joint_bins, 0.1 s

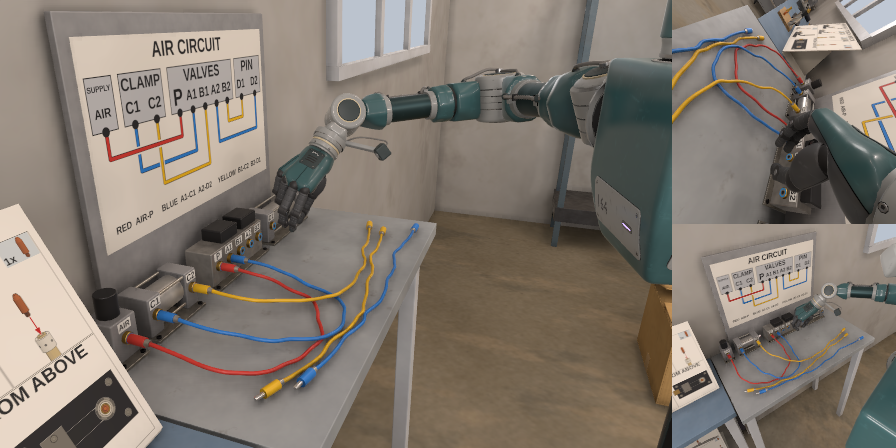R joints 68 75 -74 98 111 -48 -68, 547 -289 97, 33 -2 -94, 29 95 8, 22, tips 15 29 124, 24 66 125, 6 66 125, -10 40 66, -21 39 60. Torso joints 719. Base. Camera 356 611 454, 12 -92 -37, -99 -12 0

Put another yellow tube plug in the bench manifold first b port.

126 137 128 134 123 134 141 60 128 128 128 128 128 128 128 128 128 128 128 128 128 128 128 128 128 128 128
